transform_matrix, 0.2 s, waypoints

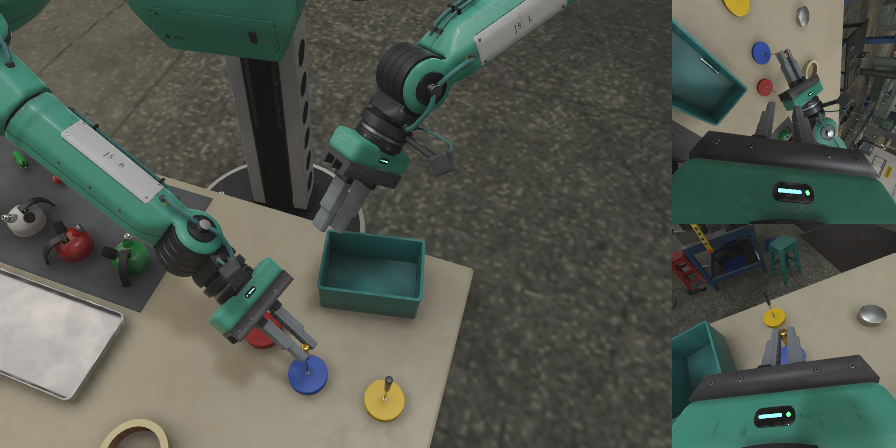R 656 280 106, 35 79 -50, 92 -40 -1, 10. L 526 295 227, 57 -37 -73, 49 -56 67, 26. Camera 925 379 791, -57 -11 -81, -19 98 0
right matrix: 0.207 0.916 0.345 0.656 0.455 -0.402 0.795 0.280 0.866 -0.007 -0.500 0.106; gripper: 0.010
left matrix: 0.657 0.490 0.573 0.526 0.741 -0.558 -0.373 0.295 0.137 0.670 -0.730 0.227; gripper: 0.026

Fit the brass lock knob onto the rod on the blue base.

right matrix: 0.203 0.916 0.347 0.656 0.455 -0.402 0.795 0.279 0.867 -0.004 -0.498 0.100; gripper: 0.009
